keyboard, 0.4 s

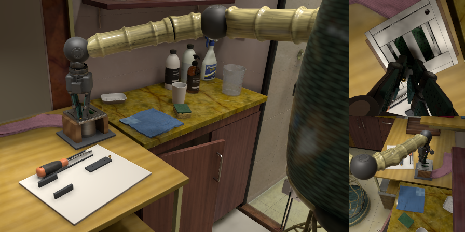R -305 516 1074, 0 100 2, 100 0 0, 14. Base. Camera 635, 3 43 90, 100 -6 0

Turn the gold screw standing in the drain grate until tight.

> r1 s1 x14
